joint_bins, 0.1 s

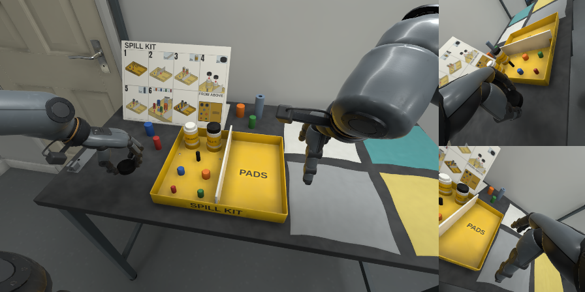R joints 75 61 -46 122 -113 97 -110, 464 -60 214, 0 0 -100, 100 0 0, 96, tips 17 -13 122, 29 106 123, 6 107 125, -18 107 121. L joints 38 131 -56 133 138 -28 -40, 412 379 92, 0 0 -100, -80 60 0, 39, tips 17 -19 123, 26 -74 125, 6 -76 125, -15 -69 121. Torso joints 609. Base. Head 17 43. Camera 128 25 519, 69 22 -69, 30 -95 0

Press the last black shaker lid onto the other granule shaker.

128 128 128 128 128 128 128 255 128 128 128 128 128 128 128 128 128 128 128 128 114 125 146 129 107 132 160 64 128 128 128 128 128 128 128 128 128 128 128 128 128 128 128 128 128 128
